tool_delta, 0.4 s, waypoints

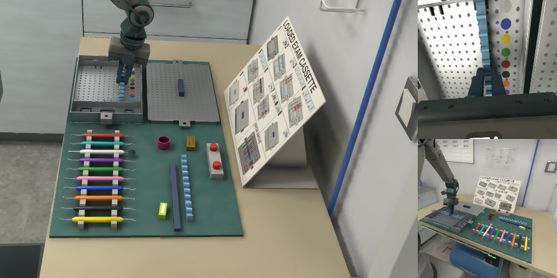R -161 916 1441, -19 98 -2, 98 19 10, 11. Base. Camera 949, 6 61 79, 99 -10 0

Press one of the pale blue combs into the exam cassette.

R500498506479500500489 B500500500
